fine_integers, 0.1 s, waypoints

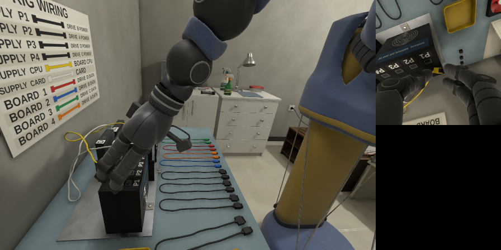R 333 -1008 981, 2 -50 -87, 94 -30 19, 19, tips 0 -23 177, 15 19 178, -15 19 178. Base. Camera 622 -898 1231, -91 9 -41, 6 100 7
33253,-100759,98098,21960,15321,-3915,1944,0,-2280,17659,1517,1937,17793,-1517,1890,17795,0,0,0

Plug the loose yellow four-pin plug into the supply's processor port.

33235,-100340,100551,21865,15427,-3934,1875,0,-2115,17730,1517,2025,17772,-1517,1851,17804,2,-2,5
